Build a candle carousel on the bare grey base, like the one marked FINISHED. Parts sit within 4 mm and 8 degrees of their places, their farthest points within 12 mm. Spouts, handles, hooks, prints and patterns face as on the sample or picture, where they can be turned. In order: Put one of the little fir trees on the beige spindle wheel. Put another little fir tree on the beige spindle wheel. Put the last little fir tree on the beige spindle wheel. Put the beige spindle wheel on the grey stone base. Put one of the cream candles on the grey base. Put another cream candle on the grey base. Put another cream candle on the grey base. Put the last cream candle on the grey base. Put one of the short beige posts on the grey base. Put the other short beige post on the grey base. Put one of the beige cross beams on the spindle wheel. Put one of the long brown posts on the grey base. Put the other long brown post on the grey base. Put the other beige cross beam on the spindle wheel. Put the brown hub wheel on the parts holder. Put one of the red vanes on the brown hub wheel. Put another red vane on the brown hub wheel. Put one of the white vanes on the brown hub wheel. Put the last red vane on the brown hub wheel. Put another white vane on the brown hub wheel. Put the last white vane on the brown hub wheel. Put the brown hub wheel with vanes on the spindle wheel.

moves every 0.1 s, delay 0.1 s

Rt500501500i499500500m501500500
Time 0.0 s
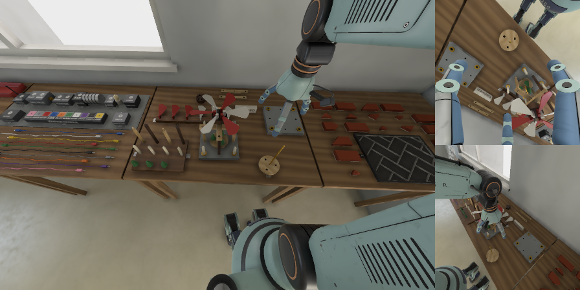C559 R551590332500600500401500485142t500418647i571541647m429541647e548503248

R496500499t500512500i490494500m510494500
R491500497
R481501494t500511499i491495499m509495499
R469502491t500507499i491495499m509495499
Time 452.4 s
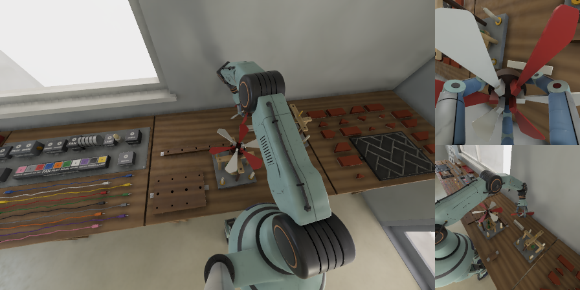C559 R544656397556581482423559524059t500463646i532519646m467519646e528567332

R465515498507500520500
R466516499506500520500
R466517498506500519500
R466518499506500517500
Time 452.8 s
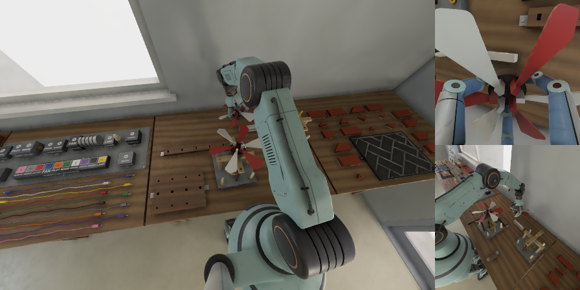C559 R528663397530595491410531529059t500463646i532518646m467519646e528560329

R466519498505500516500
R466519499505500515500
R467519499504500512500
R470518499503500509500
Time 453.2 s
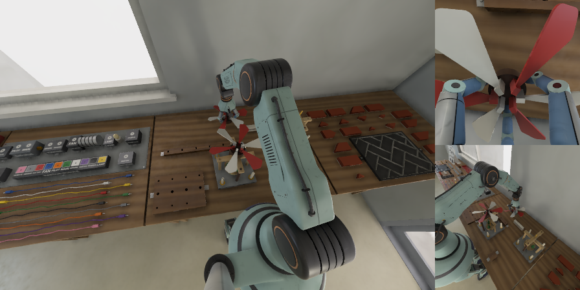C559 R510672396505600500405505531059t500463646i532518646m467519646e526559328

R478516499502499506500
R487513499501500504500
R495511500
R499511500
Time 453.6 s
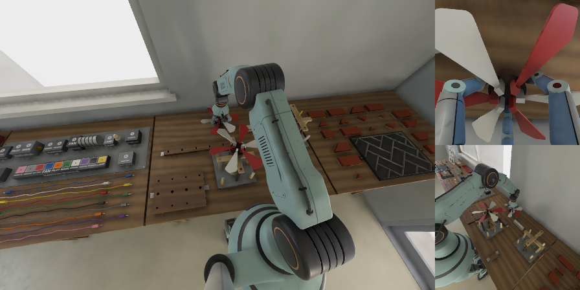C559 R502678396498600502405497531059t500463646i532518646m467519646e524561328

R500507500
hold
hold
R500503500
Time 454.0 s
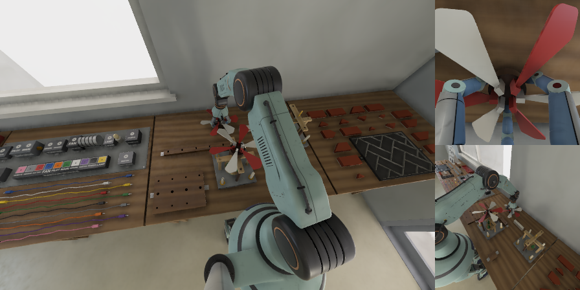C559 R502681396497600502405496531059t500463646i532518646m467519646e524563329

R500506500
R500508500i487491496m514489495
R500507500
R500505500
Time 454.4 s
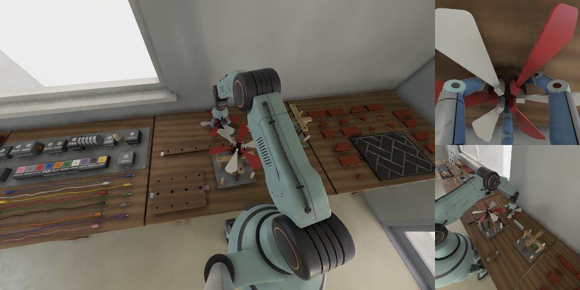C559 R502684396497600502405497531059t500463646i532518646m467519646e524566330

R500503500
R500502500
R500503500
hold
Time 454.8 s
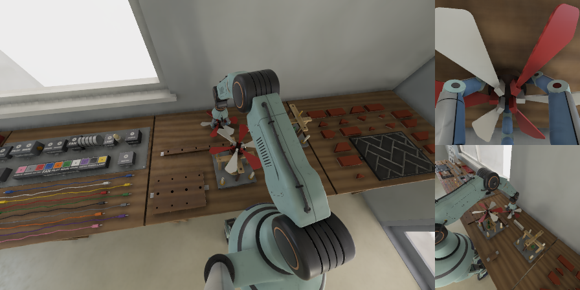C559 R502685396497600502405497531059t500463646i532518646m467519646e524566330

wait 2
Rt500506499i493495499m507494498
R500501500t500500501i499500500m501500500
Rt500498500i502501500m498501500
Rt500496500i504502500m497502500
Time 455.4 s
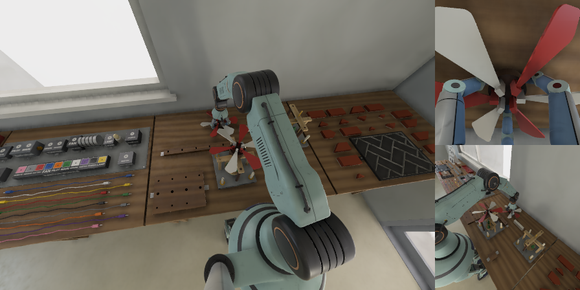C559 R502685396497600502405497531060t500462647i533519646m467519646e524566330

Rt500490499i509505500m491505500
Rt500489500i510506500m490506500
Rt500492500i507504500m493504500
Rt500497500
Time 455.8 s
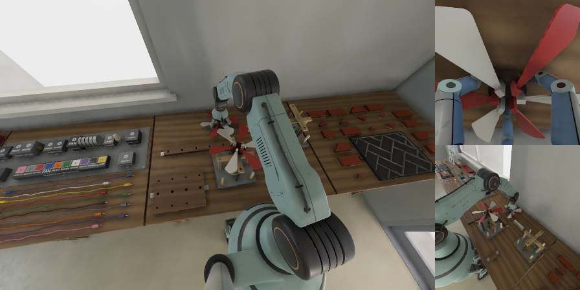C559 R502685396497600502405497531081t500451646i541524646m458524646e524566330

R500498500
R500493500
R500487500
R500479499
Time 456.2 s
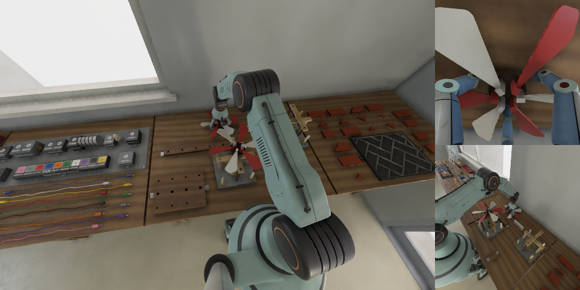C559 R502683396497600502405496531084t500450646i543525646m457525646e524564329

R500474499
R500476500
R500484500
R500492500
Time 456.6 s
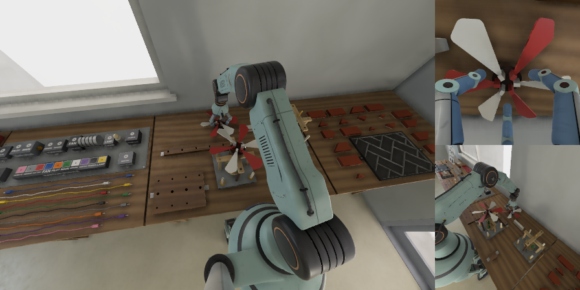C559 R502674396497600502405496531084t500450646i543525646m457525646e525558327

hold
hold
hold
R502499498500492499500t500505500i495498500m505498500
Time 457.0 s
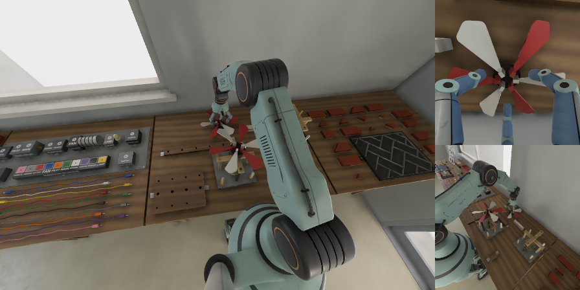C559 R502672396497600502405496531084t500450646i543525646m457525646e525558327

R504499495500484499500
R506499494500477498500t500505500i496498500m504498500
R506499494499472498500t500505500i496497500m504497500
R505499494499475498500t500505500i496497500m504497500
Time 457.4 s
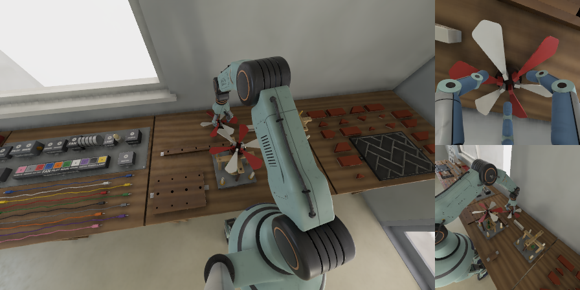C559 R503672394499600502400499505074t500455646i539523646m461523646e525556326

R505499494499482498500t500505500i496497500m504497500
R503499496500490499500t500505500i496498500m504498500
Rt500505500i496498500m504498500
Rt500505500i496498500m504498500
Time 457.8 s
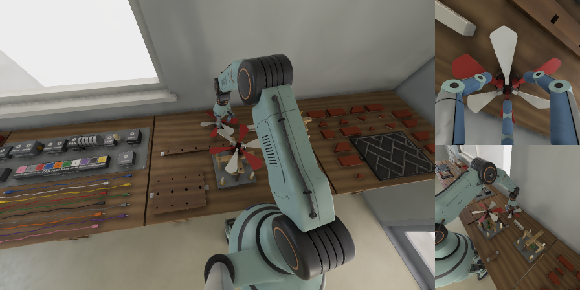C559 R505671392500600501402500481063t500461647i534520646m465520646e526554326

Rt500505500i496498500m504498500
Rt500505500i496498500m504498500
Rt500505500i496498500m504498500
Rt500505500i496498500m504498500
